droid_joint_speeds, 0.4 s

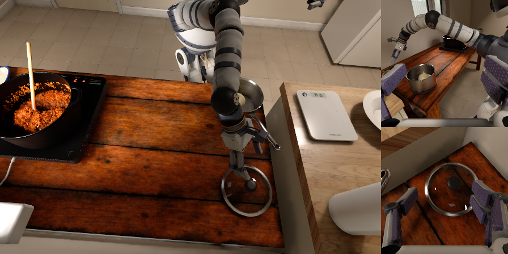R joints 141 6 -47 64 75 -55 105, 611 -431 138, 61 10 -78, 17 -99 1, 90. L joints 144 71 66 112 7 -63 95, 308 113 321, -20 -98 -7, -98 21 -7, 120. Torso joints 407. Camera 624 -725 696, -35 36 -87, 66 75 5

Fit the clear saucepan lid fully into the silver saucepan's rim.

[-0.38, 0.16, 0.08, -0.45, 0.07, 0.21, 0.30, 0.25, 0.00, 0.00, 0.00, 0.00, 0.00, 0.00, 0.00, 0.00, 0.000]
